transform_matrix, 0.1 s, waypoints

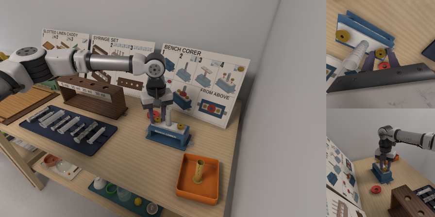R 754 -288 84, 0 0 -100, -61 79 0, 36. Base. Camera 272 -501 529, 74 29 -60, 36 -93 -1
matrix: -0.792 -0.610 0.003 0.754 -0.610 0.792 -0.001 -0.288 -0.002 -0.003 -1.000 0.084; gripper: 0.036
base: 0.000 0.000 0.000

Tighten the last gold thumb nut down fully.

matrix: -0.790 -0.614 0.004 0.754 -0.614 0.790 -0.001 -0.288 -0.002 -0.003 -1.000 0.085; gripper: 0.035
